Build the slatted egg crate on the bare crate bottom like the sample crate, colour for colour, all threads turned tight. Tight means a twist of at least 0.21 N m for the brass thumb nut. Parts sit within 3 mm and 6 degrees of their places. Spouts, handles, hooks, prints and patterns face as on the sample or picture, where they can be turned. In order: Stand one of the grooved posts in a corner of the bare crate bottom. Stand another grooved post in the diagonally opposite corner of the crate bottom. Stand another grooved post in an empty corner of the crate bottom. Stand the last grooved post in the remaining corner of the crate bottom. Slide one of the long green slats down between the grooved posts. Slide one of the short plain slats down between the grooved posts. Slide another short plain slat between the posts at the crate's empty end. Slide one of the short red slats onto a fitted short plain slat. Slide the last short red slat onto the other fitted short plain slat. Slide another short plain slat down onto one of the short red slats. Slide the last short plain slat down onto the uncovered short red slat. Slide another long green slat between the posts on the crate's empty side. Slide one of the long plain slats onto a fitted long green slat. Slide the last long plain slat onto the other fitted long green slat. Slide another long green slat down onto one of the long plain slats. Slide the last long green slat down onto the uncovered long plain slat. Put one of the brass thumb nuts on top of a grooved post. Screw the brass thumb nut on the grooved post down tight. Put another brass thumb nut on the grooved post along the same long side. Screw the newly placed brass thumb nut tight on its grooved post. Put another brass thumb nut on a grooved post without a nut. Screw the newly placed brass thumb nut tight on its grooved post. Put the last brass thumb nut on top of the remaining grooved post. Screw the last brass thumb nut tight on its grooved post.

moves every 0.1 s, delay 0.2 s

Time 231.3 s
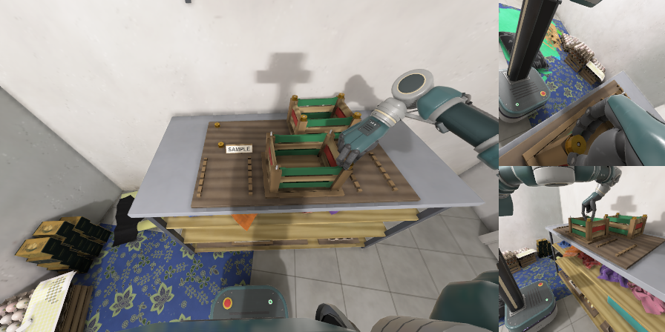C550 R575595330501600499404501474019t514526625i523560625m507560626r490543556l478542551e615549263

R500501501501552500500t502516496m500490496
R500501500501552500500
R500501500501550500500t501516496
R501501500500548500500m500491496
R501501500500546500500t501515496
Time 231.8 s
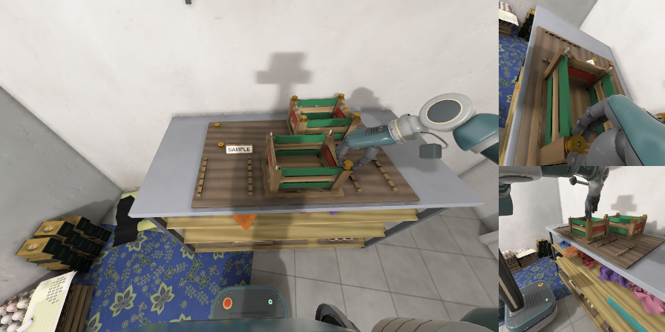C550 R575595331500600500422500562019t515526625i524560625m506560626r490543556l478542551e620549242

R501501500500545500500e501502479
R501501499500544500500t501514497
R501501499500544500500
R500501499500545499500t500513497m499490496
R500501498499547499500i499493498
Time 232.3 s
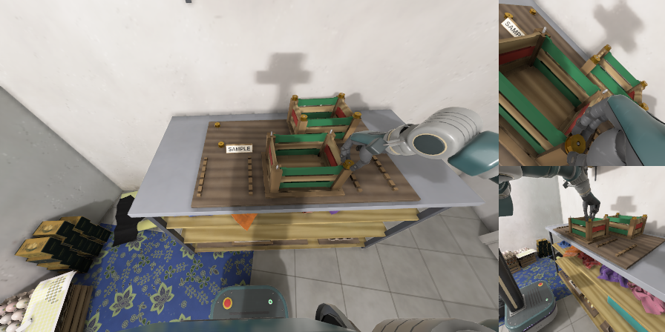C550 R577594331500600501494499600019t516526625i524560625m507560626r490543556l478542551e621549237

R499501497499550500500
R499501497499551500500t500513497i499494498m499492497
R499501497499551500500t500512497
R499501496499551500500t500511497
R499501496499550499500i498495498m499493497
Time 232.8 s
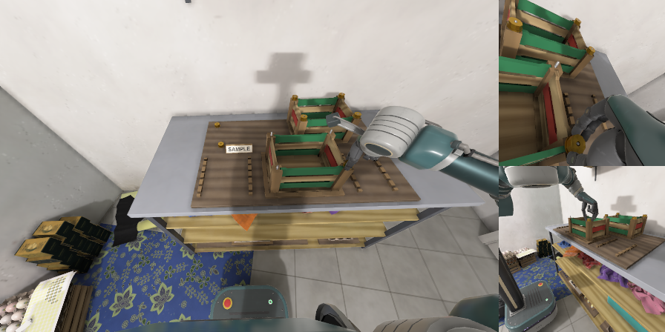C550 R577594331501600501575498566019t516526625i524560625m507560626r490543556l478542551e616551259

R499501496499542500500t499510498
R498501497499534500500t500512497m499492496e494455508
R501500494498533498500t502518496i499494498m500491497e494458505
R499500497500532500500t501521494i499493498e494473504
R498501498500530501500e496483502
